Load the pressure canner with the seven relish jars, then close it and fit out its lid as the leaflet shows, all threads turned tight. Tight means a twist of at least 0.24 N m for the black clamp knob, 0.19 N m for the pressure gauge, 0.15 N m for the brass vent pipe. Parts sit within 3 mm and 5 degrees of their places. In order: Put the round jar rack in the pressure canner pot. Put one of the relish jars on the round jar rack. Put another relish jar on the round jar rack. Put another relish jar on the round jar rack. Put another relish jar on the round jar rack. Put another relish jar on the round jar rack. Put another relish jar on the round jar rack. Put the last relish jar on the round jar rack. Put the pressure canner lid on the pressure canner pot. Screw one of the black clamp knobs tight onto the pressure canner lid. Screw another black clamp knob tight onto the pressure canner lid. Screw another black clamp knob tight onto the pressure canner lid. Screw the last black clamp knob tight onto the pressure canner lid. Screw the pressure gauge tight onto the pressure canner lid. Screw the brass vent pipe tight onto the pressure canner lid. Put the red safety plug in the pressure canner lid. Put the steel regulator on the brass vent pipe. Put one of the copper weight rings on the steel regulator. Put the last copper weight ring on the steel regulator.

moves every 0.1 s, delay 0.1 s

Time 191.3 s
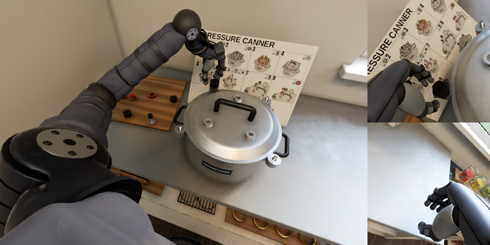C550 R631613264500600500543500590034t516522624i521571625m504572625r487572621l472574609e604608178 L526592381500600500422500437036t515479625i524428625m506428625r490460566l479461559e442583344 E541550

L518499468
L530501482i500509499
L528501500i500507499
L512499517i500501500
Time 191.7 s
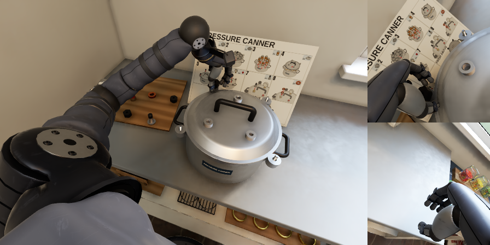C550 R631613265500600500543500590034t516522624i521571625m504572625r487572621l472574609e604608178 L533592373500600500422500437036t515479625i524428625m506427625r490460566l479461559e444585345 E541550

L495499524
L483500524
L477500521t492497499
L475501508t489491499
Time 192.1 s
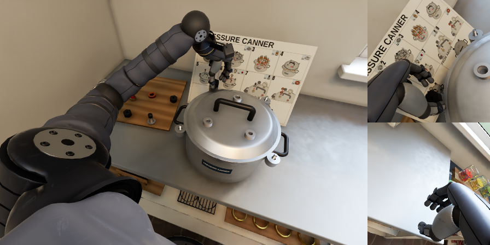C550 R631613265500600500543500590034t516522624i521571625m504572625r487572621l472574609e604608179 L529592382500600500422500437043t519486625i524428625m506428625r490460566l479461559e445584346 E541550

L480502489t492489498
L499500472t499498500
L518498467
L530500480
